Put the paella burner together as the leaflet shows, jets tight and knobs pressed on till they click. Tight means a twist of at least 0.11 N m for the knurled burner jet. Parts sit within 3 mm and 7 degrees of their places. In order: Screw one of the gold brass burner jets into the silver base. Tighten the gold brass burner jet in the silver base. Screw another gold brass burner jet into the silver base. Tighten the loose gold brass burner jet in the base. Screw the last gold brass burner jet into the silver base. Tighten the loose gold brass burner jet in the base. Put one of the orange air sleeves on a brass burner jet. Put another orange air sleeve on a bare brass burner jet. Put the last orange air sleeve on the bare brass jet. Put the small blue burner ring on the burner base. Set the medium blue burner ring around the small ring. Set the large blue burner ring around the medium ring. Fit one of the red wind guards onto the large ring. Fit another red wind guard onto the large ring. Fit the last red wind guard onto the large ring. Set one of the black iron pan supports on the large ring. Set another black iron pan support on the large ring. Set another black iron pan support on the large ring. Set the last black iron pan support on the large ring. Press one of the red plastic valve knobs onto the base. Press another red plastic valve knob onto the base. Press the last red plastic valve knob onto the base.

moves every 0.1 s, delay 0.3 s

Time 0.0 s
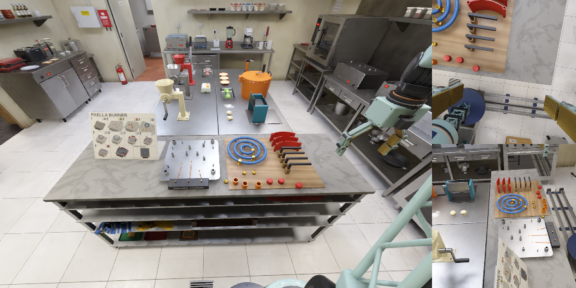C541 R653621375500600500600500504176e600457306

hold
R500503500
R500510500e500509500
R500519500e500518500
R499525500e500524501
R500526500e501524502
R500524500e501523501
R500520500e499521499
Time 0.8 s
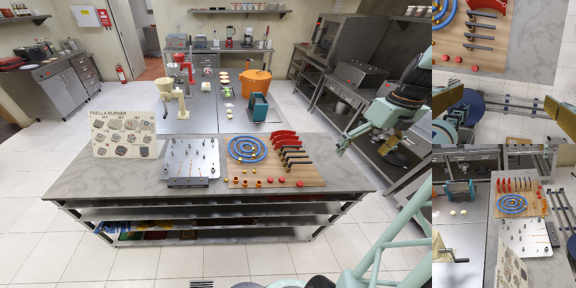C541 R653622375500600500600500504176e600457306

R500512500e497516496
R500504500
hold
hold
hold
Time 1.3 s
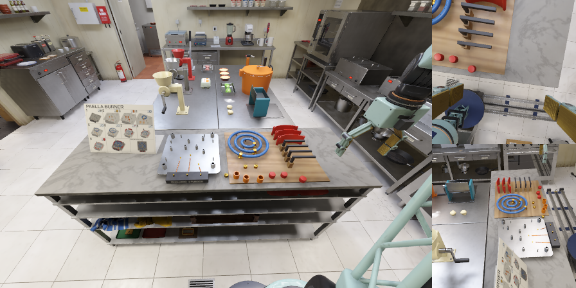C541 R653620375500600500600500504176e600456306

hold
R488504504500496500460
R475509508500491500460
R460513512500487500460
R451516514500483500460
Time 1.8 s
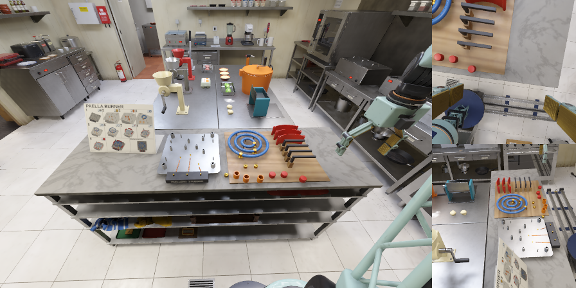C541 R652621376500600500600500505176e599457306

R446517516500482500460
R445518517500482501460
R446517516501482501460
R445518516501481502460
R445517516501481502460
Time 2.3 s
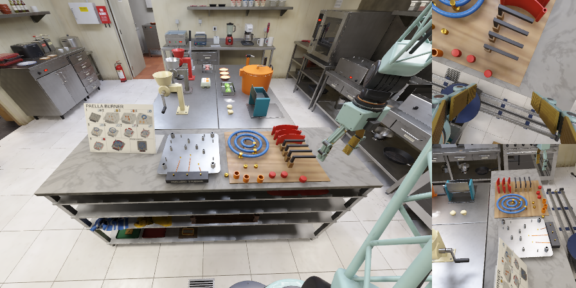C541 R628629383501600499594499533115e589457313

R446518517501482502460
R445518517501482502466
R445517517501481502500
R446517516500481502500
R445518516500481503500
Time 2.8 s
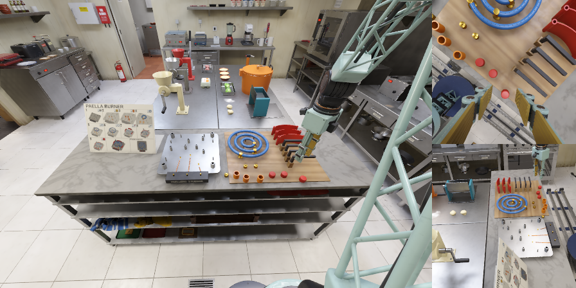C541 R600638391502600500578499562043e577459323

R445518517501482503500
R446518516501482502500
R448519516501482502500
R452522515501482502500
R466527511501488503500
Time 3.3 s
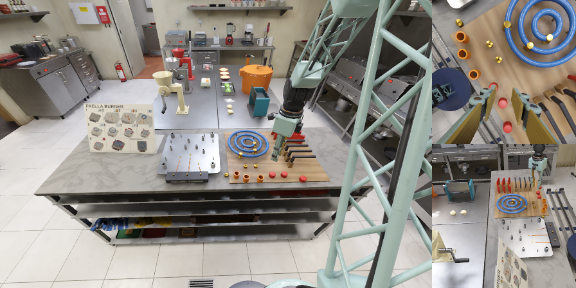C541 R572647399502600499554500584038e563464334

R480531506501494503500
R493529502
R499522501
R501511501
hold
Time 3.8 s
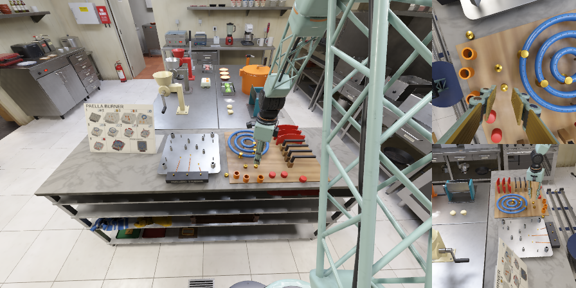C541 R556661403501600499537501593038e555473347

hold
hold
R500508499
R500516499
R501520499
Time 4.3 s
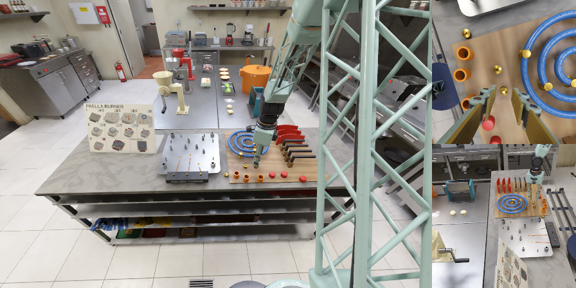C541 R557664403500600500538500593038e556475349

R501516500
R500509500
hold
hold
R500499500501500499462
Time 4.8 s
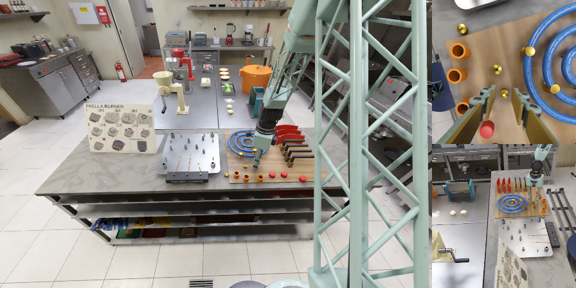C541 R557671403500600500538500593038e556479354

R500500500
hold
hold
hold
hold
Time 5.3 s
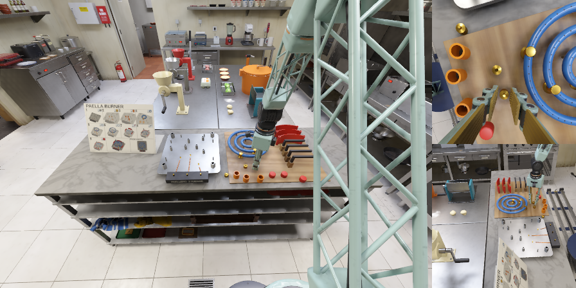C541 R557671403500600501538499593021e555479354

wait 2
R500488500
R499473500
R494458500500497500500
R486456503499492500500
R469467506498480500500
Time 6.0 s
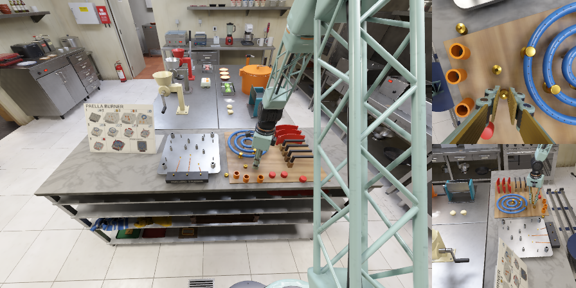C541 R557668403500600501538499593020e555475350

R453483509498469500500
R443495512499463500500
R441498511500462500500
R441497512500462502500
R441498512500462502500
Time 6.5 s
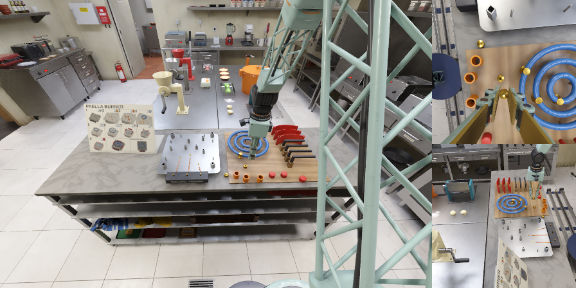C541 R543652406501600500506500600020e544469341

R441497512500462502500
R440498511500462502500
R440498512500462502500
R441498512500462502500
R442497512500462502500
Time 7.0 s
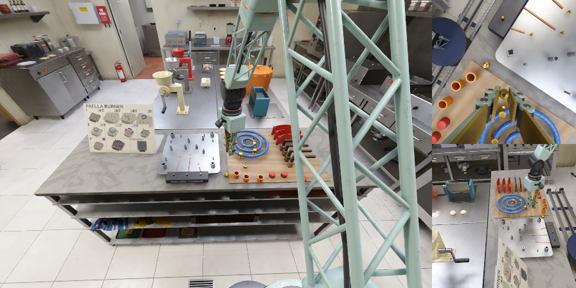C541 R513651412502600500442501581020e527472343

R441498512500462503500
R441498512500462502500
R442499511500462502500
R447503510500465502500
R456510509500470502500
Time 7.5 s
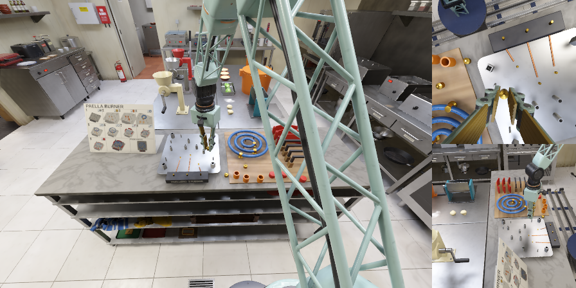C541 R483649418502600500404502527020e510478344

R472522506501482502500
R486531503501493503500
R496531501
R500523500501500502500
R501512500
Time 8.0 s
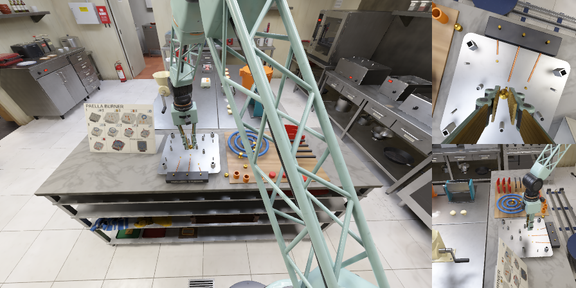C541 R462655422502600499402502479020e499487349

hold
R500500500
hold
R500501500
R501502500
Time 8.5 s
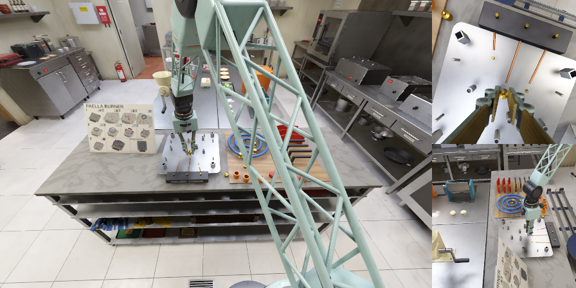C541 R461663422500600501402500478020e498490351

R501503500499500500500
R501504499
R500505500
R500506500
R500506500
R500505500
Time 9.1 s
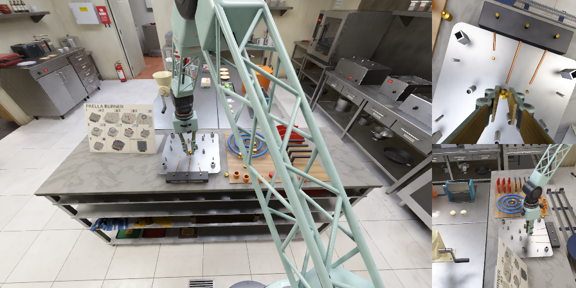C541 R461664421500600500402500478020e497491352

R500504500
R500503500
R500503500
R500500500
hold
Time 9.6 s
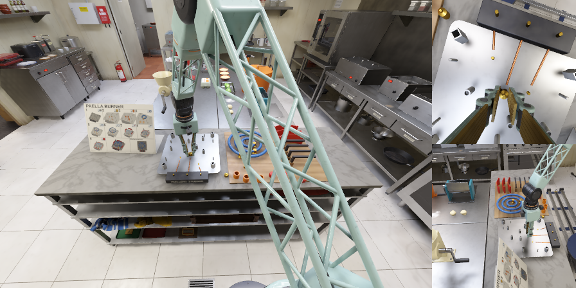C541 R461667422500600500402500478020e497492353

hold
hold
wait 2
R500501500500506500500
R500501500500513500500
R500501500500526500500
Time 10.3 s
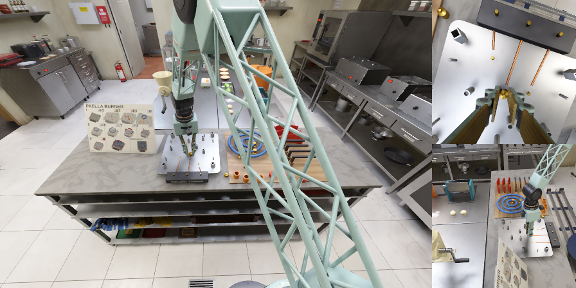C541 R461667422500600500402500478020e497492353

R500501500500537500500
R500501500500543500500
R500501500500543500500
R500501500500543500500
R501501500500543500500
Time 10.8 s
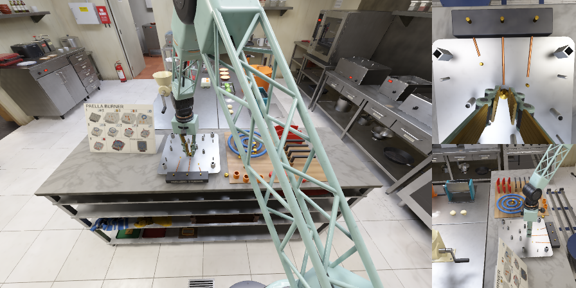C541 R461667422500600500404500527020e497492353

R501501500500543500500
R501501500500543500500
R501501500500544500500
R501501500500544500500
R501501499500543500500
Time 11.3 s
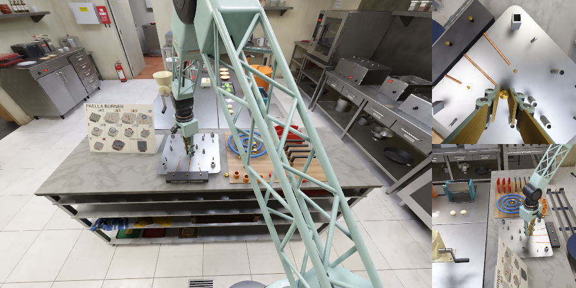C541 R461667422500600500451500587020e497492353

R501501499500543500500
R501501499500543500500
R501501499500543500500
R501501499500543500500
R501501499500543500500
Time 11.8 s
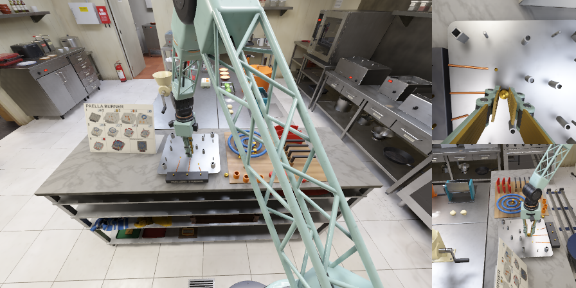C541 R461667422500600500527500596020e497492353

R501501499499544500500
R501501499499544500500
R501501499500543500500
R501501498500543500500
R501501498499543500500
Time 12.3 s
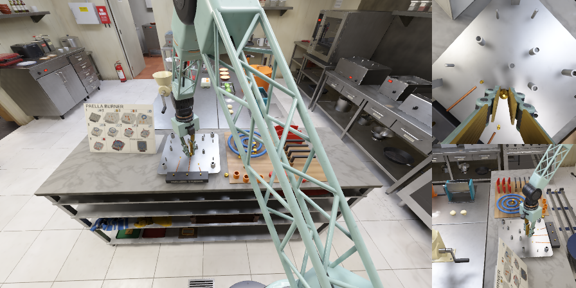C541 R461667422500600500587500549020e497493354

R500501499499544500500
R500501498499544500500
R500501498500544500500
R500501499500543500500
R500501499499543500500
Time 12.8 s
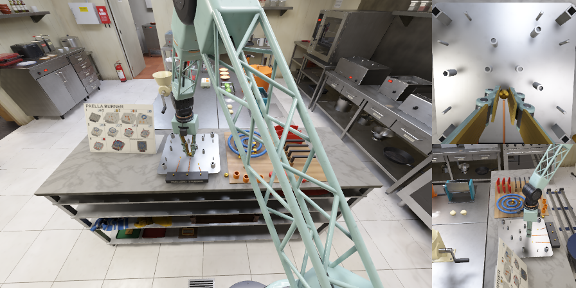C541 R461667422500600500596500474020e497493354

R500501499499543501500
R500500499500543500500
R500500499500543500500
R500500499500543500500
R500500499500544501500
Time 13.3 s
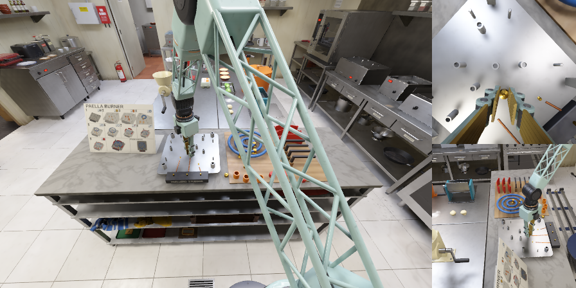C541 R461667422500600500550500414020e497493354

R499500499500544500500
R499500499500543500500
R499500499500543500500
R500500500500543501500
R500500500500544500512
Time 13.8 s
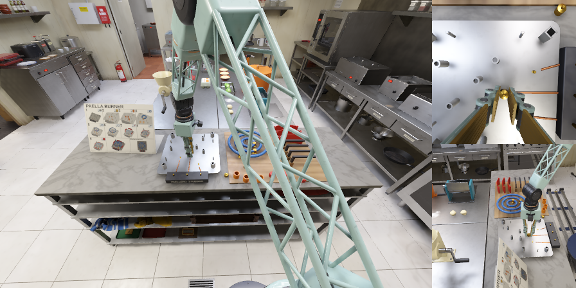C541 R461667422501600500475500403020e497493354

R500500500500533500500
R499500500500516500500
hold
hold
hold
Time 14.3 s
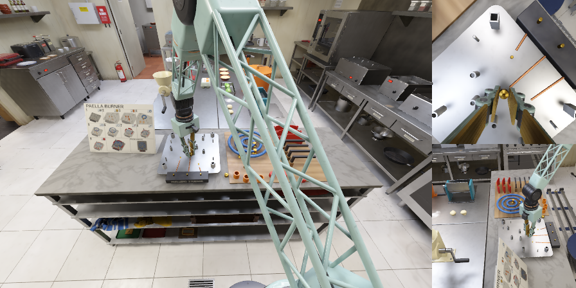C541 R461667422500600500424500435032e497493354

R500500500500499500500
R500500500500494500500
R500500500500487500500
R500500500500475500500
R500500500500464500500
R500500500500458500500
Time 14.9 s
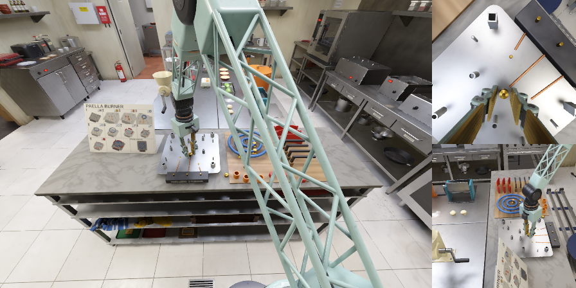C541 R461667422500600500428500431032e497493354

R500500500500457500500
R500500500500458500500
R500500500500458500500
R500500500500458500500
R500500500500458500500
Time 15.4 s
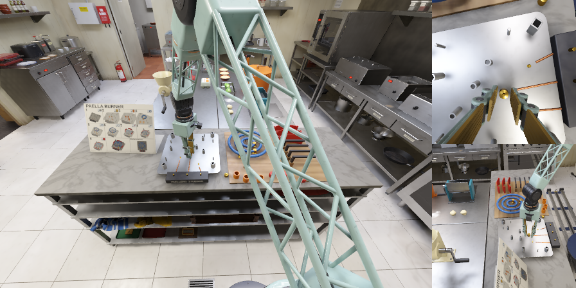C541 R461667422500600500485500401032e497493354

R500500500500458500500
R501500500500458500500
R501500500500459500500
R500500500499458500500
R500500500499458500500
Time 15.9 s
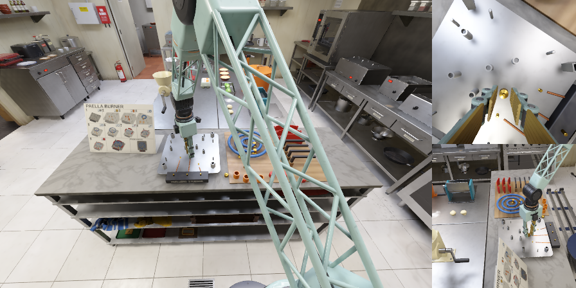C541 R461667422500600500557500418032e497492353

R500501500500458500500
R500500500500458500500
R499500500500458500500
R500500501500458500500
R500500500500458500500
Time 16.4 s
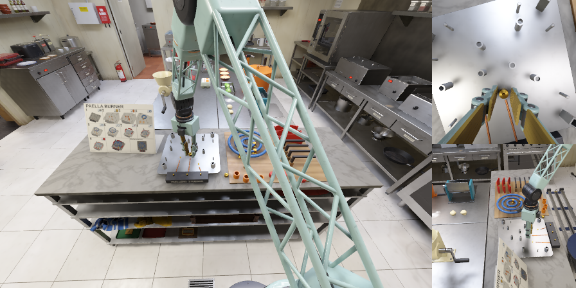C541 R461667422500600500598500479032e497493354

R500500500500458500500
R500500500500458500500
R500500500500458500500
R500500500500458500500
R500500500500458500500
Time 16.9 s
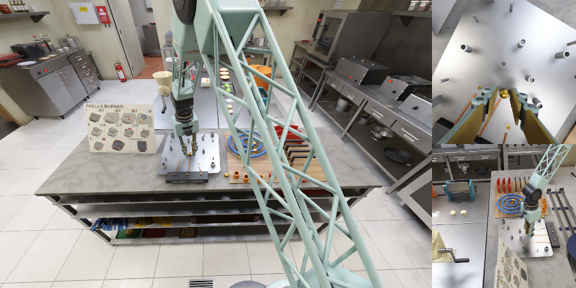C541 R461667422500600500585500552032e497493354

R500500500500458500500
R500500500500458500500
R500500500500459500500
R500500500500459500500
R500500500500458500500
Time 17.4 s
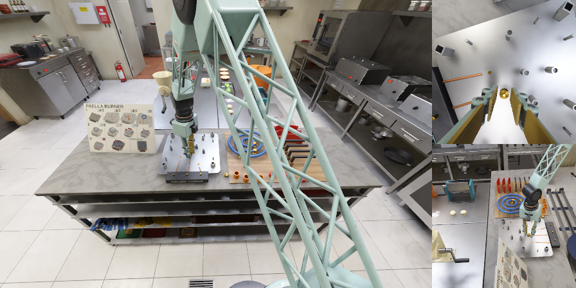C541 R461667422500600500526500597032e497493354

R500500500500458500500
R500500500500458500500
R500500500500458500500
R500500500500458500500
R500500500500458500500
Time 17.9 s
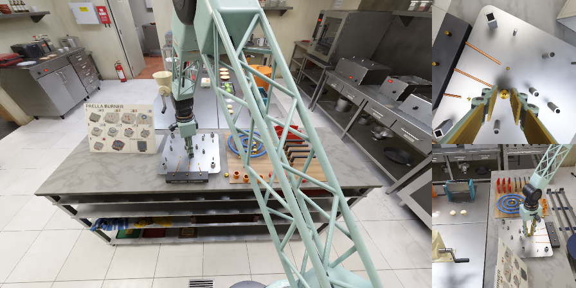C541 R461667422500600500453500588032e497493354

R500500500500458500500
R500500500500458500500
R500500500500458500500
R500500500500458500500
R500500500500463500500
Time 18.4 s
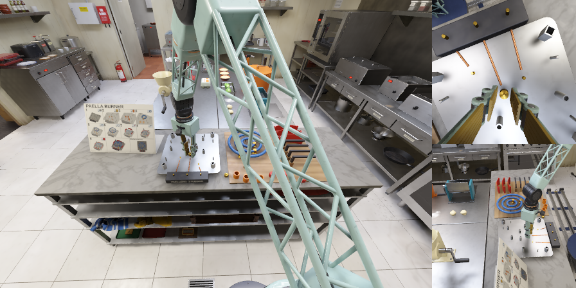C541 R461667422500600500405500531032e497493354

R500500500500479500500
R500500500500493500500
hold
R500500500500500500468
hold
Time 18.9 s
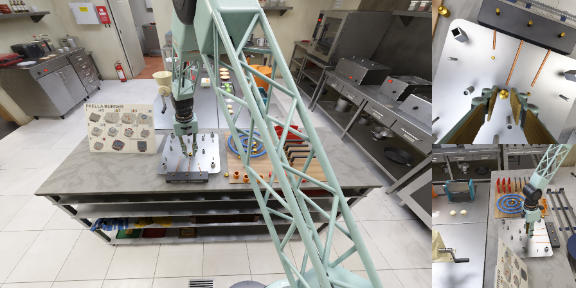C541 R461667422500600500403500475032e497493354

hold
hold
hold
hold
hold
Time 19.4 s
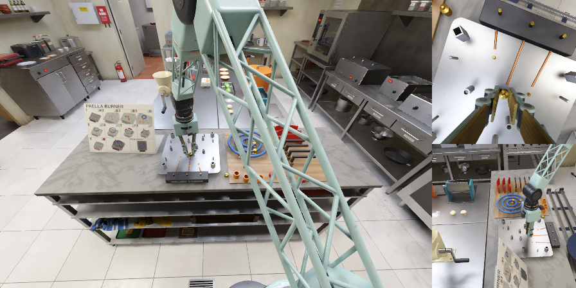C541 R461667422500600500403500475021e497493354

hold
R500500500500517500500
R500500500500535500500
R500500500500543500500
R500500500500543500500
R500500500500543500500
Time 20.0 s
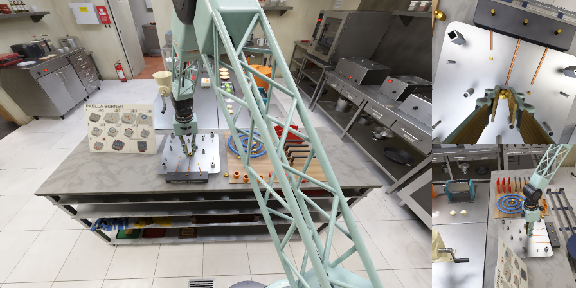C541 R461667422500600500400500498020e497493354

R500500500500543500500
R500500500500542500500
R501500500500543500500
R501500500500543500500
R501500500500543500500
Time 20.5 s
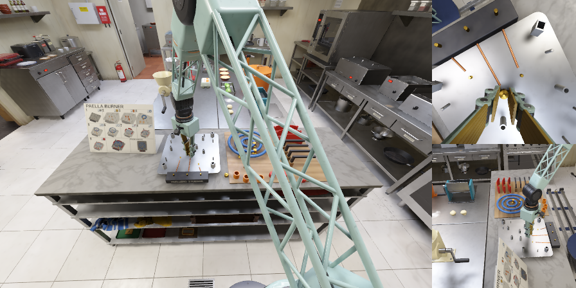C541 R461667422500600500427500568020e497493354

R501500500500543500500
R501499500500542500500
R501499500500543500500
R501499499500543500500
R501499499500543500500
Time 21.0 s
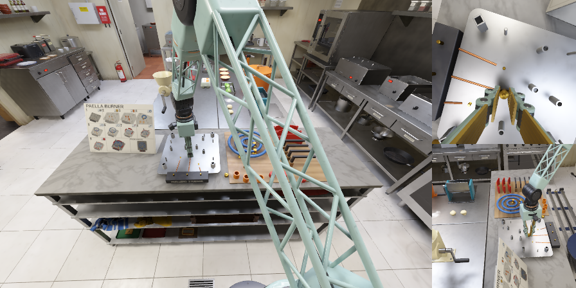C541 R461667422500600500503500600020e497493354

R501499499500543500500
R501499499500543500500
R501499499500543500500
R501499499500542500500
R501499499500543500500
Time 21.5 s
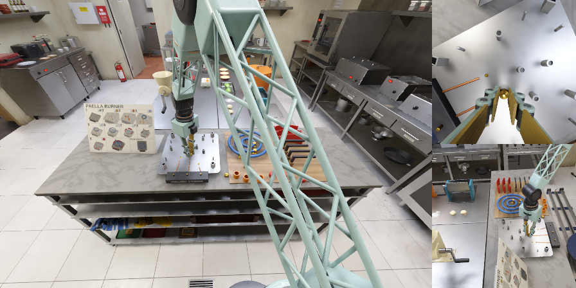C541 R461667422500600500566500575020e497493354

R501499499500543499500
R500499499500543499500
R500499499500542500500
R500499499500542500500
R500499499500543500500
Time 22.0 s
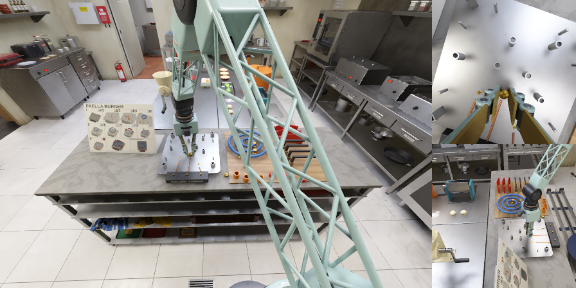C541 R461667422500600500600500507020e497493354

R500499499500543500500
R500499499499543500500
R500499499499543500500
R500499499500542500500
R500499499500543500500
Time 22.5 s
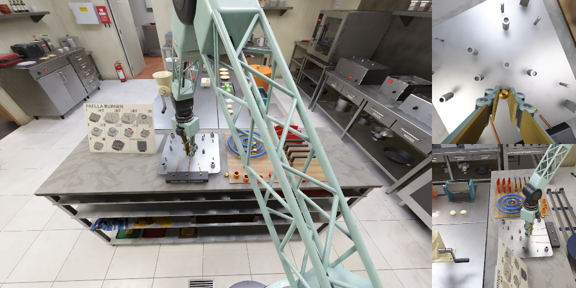C541 R461667422500600500577500436020e497493354

R500499499500543500500
R500499499500543501500
R500499499500543500500
R500499500500543500500
R500499500500542500500
